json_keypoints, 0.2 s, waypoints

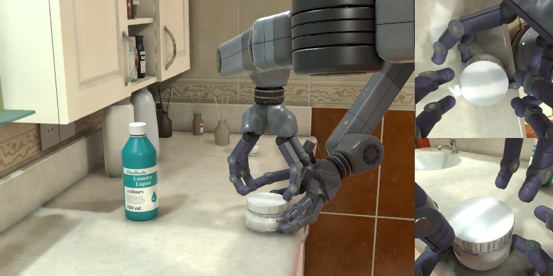R 489 -251 915, 79 50 -36, 53 -85 0, 151, tips 22 -93 172, 22 80 175, -22 46 175, -22 -51 176. L 490 -248 969, 0 -1 -100, -92 39 0, 82, tips 22 50 176, 22 -50 176, -22 -52 176, -22 51 176. Camera 497 815 1340, 11 -96 -24, -99 -11 -1
{"right": {"points": [394.2, -311.1, 957.2, 443.4, -178.8, 914.6, 534.8, -323.7, 914.6], "thumb": [22.4, -92.6, 171.8], "index": [22.1, 79.7, 175.4], "middle": [-22.1, 45.5, 174.6], "ring": [-22.1, -51.0, 176.1]}, "left": {"points": [490.0, -247.5, 1089.4, 442.8, -228.8, 969.3, 536.6, -268.0, 969.4], "thumb": [22.1, 50.4, 175.8], "index": [22.1, -50.5, 175.9], "middle": [-22.1, -51.6, 176.1], "ring": [-22.1, 50.9, 176.1]}}

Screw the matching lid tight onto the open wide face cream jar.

{"right": {"points": [395.2, -311.2, 956.7, 443.8, -178.6, 914.3, 535.8, -323.1, 914.1], "thumb": [22.4, -92.5, 171.9], "index": [22.1, 79.2, 175.5], "middle": [-22.1, -2.8, 159.4], "ring": [-22.1, 1.7, 159.9]}, "left": {"points": [490.9, -247.6, 1105.2, 443.4, -228.7, 985.3, 537.5, -268.0, 985.2], "thumb": [22.4, 50.3, 175.5], "index": [22.1, -51.0, 175.5], "middle": [-22.1, -50.6, 176.3], "ring": [-22.1, 50.2, 176.1]}}
